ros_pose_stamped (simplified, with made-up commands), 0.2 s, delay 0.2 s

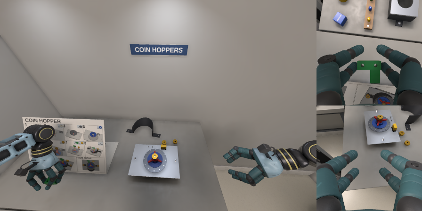R 286 -301 227, 20 76 -62, 97 -26 0, 38, tips 19 -27 131, 19 27 131, -19 27 131, -19 -27 131. L 342 436 115, -52 4 -85, 6 100 1, 20, tips 19 20 129, 19 -16 128, -19 -28 131, -19 28 131. Base. Camera 137 -9 662, 77 -8 -63, -11 -99 0
right_pose: {position: {x: 0.2863, y: -0.3009, z: 0.2270}, orientation: {x: -0.715, y: -0.548, z: -0.345, w: 0.266}}
right_gripper: {position: 0.0375}
right_thumb: {thumb_x: 0.0186, thumb_y: -0.0269, thumb_z: 0.1307}
right_index: {index_x: 0.0186, index_y: 0.0269, index_z: 0.1311}
right_middle: {middle_x: -0.0186, middle_y: 0.0269, middle_z: 0.1308}
right_ring: {ring_x: -0.0186, ring_y: -0.0274, ring_z: 0.1306}
left_pose: {position: {x: 0.3425, y: 0.4362, z: 0.1150}, orientation: {x: -0.025, y: -0.962, z: -0.014, w: 0.272}}
left_gripper: {position: 0.0198}
left_thumb: {thumb_x: 0.0190, thumb_y: 0.0196, thumb_z: 0.1294}
left_index: {index_x: 0.0186, index_y: -0.0164, index_z: 0.1283}
left_middle: {middle_x: -0.0186, middle_y: -0.0278, middle_z: 0.1310}
left_ring: {ring_x: -0.0186, ring_y: 0.0276, ring_z: 0.1311}
base: {forward: 0.0000, left: 0.0000, turn_left: 0.000}

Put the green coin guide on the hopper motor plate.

right_pose: {position: {x: 0.2864, y: -0.3007, z: 0.2273}, orientation: {x: -0.714, y: -0.547, z: -0.345, w: 0.266}}
right_thumb: {thumb_x: 0.0186, thumb_y: -0.0264, thumb_z: 0.1310}
right_index: {index_x: 0.0186, index_y: 0.0273, index_z: 0.1311}
right_middle: {middle_x: -0.0186, middle_y: 0.0276, middle_z: 0.1306}
right_ring: {ring_x: -0.0186, ring_y: -0.0277, ring_z: 0.1305}
left_pose: {position: {x: 0.3225, y: 0.3369, z: 0.1151}, orientation: {x: 0.279, y: -0.920, z: 0.080, w: 0.262}}
left_gripper: {position: 0.0195}
left_thumb: {thumb_x: 0.0191, thumb_y: 0.0195, thumb_z: 0.1293}
left_index: {index_x: 0.0186, index_y: -0.0162, index_z: 0.1280}
left_middle: {middle_x: -0.0186, middle_y: -0.0153, middle_z: 0.1281}
left_ring: {ring_x: -0.0186, ring_y: 0.0151, ring_z: 0.1282}
base: {forward: 0.0001, left: 0.0002, turn_left: 0.000}
